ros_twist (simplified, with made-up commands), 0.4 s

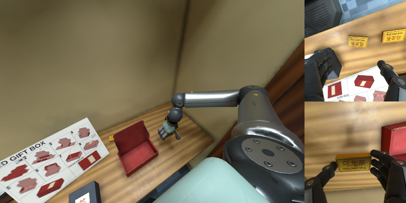R 412 -341 912, 15 -2 -99, 8 100 -1, 75, tips 0 -50 145, 23 42 147, 0 43 147, -23 42 147. L 305 380 918, 12 -6 -99, 38 92 -1, 102, tips 0 61 145, 23 -59 147, 0 -59 147, -23 -59 147. Base. Camera 124 -44 1549, 64 -39 -66, -52 -86 0

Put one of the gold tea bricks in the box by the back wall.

right_twist: {linear: {x: -0.033, y: 0.232, z: -0.005}, angular: {x: 0.00, y: 0.00, z: 0.23}}
right_gripper: {position: 0.060}
right_thumb: {thumb_x: 0.000, thumb_y: 0.000, thumb_z: 0.000}
right_index: {index_x: 0.000, index_y: 0.000, index_z: 0.000}
right_middle: {middle_x: 0.000, middle_y: 0.000, middle_z: 0.000}
right_ring: {ring_x: 0.000, ring_y: 0.000, ring_z: 0.000}
left_twist: {linear: {x: 0.000, y: 0.000, z: 0.000}, angular: {x: 0.00, y: 0.00, z: 0.00}}
left_gripper: {position: 0.102}
left_thumb: {thumb_x: 0.000, thumb_y: 0.000, thumb_z: 0.000}
left_index: {index_x: 0.000, index_y: 0.000, index_z: 0.000}
left_middle: {middle_x: 0.000, middle_y: 0.000, middle_z: 0.000}
left_ring: {ring_x: 0.000, ring_y: 0.000, ring_z: 0.000}
cmd_vel: {linear: {x: 0.000, y: 0.000}, angular: {z: 0.000}}
